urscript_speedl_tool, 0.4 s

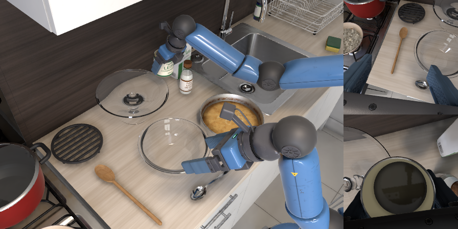R -7 729 973, -28 91 29, 73 0 69, 78. L 85 573 438, -66 68 32, 57 17 81, 94. Camera 896, 2 71 70, 100 -3 0

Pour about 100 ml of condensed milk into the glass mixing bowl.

speedl(in_tool([-0.162, -0.155, -0.084, -0.11, 0.00, 0.26]), a=5) # right
rq_move(81) # right
speedl(in_tool([0.000, 0.000, 0.000, 0.00, 0.00, 0.00]), a=5) # left
rq_move(0) # left
